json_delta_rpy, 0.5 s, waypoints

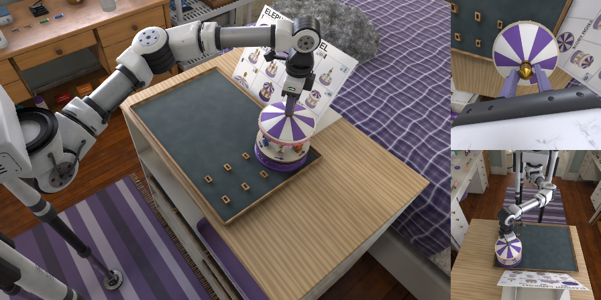R 866 -75 217, 1 -1 -100, 80 60 0, 36. Base. Camera 364 -550 858, 32 53 -79, 86 -51 0

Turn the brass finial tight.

{"arm": {"position": {"x": 0.0, "y": 0.3, "z": 0.1}, "rotation": {"roll": 0.0, "pitch": 0.0, "yaw": -0.2}, "grip": 0.00}, "base": {"forward": 0.1, "left": 0.2, "turn_left": 0.0}}
